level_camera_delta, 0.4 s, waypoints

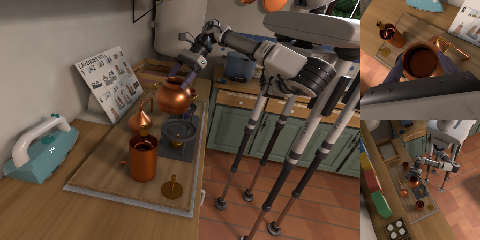R 16 262 710, -52 79 -33, -54 0 84, 83. Base. Camera 524, 6 52 85, 99 -11 0

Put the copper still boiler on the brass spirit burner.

R527506438500469500490 B500500500
